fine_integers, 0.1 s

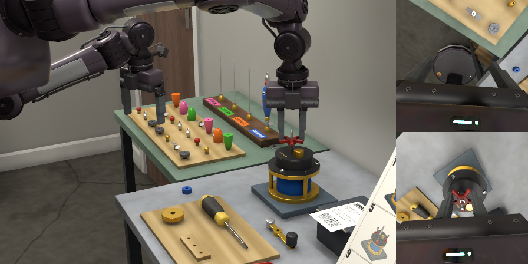R 508 -444 148, 0 0 -100, 59 -81 0, 33. L 442 -40 133, 0 0 -100, 0 -100 0, 110. Base. Camera -629 -1207 693, 69 63 -36, 67 -75 -4
50778,-44369,14787,29839,9717,-54,3275,44229,-3963,13251,-31397,3,24,11000,0,0,0

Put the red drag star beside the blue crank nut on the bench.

50508,-44000,14865,26523,16793,-42,2318,44234,-3942,13201,-31409,2,25,11000,8,3,1
